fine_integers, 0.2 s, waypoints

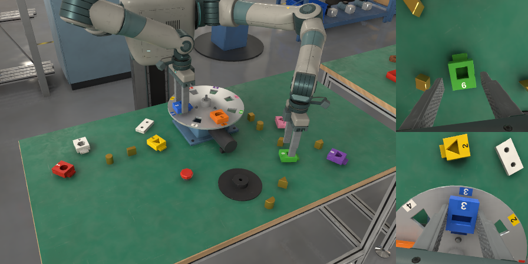R 443 -4 956, 0 0 -100, -99 -17 0, 48. L 696 333 881, 0 0 -100, 97 -26 0, 66. Base. Camera 1550 -297 1717, -75 25 -61, 29 96 2
44256,-373,95586,23953,-20253,-24,4765,69640,33308,88146,24895,19109,-3,6579,0,0,0

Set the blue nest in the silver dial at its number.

44151,-344,95358,23954,-20253,-26,3762,69638,33319,88141,24889,19109,-8,6579,-5,-6,-5
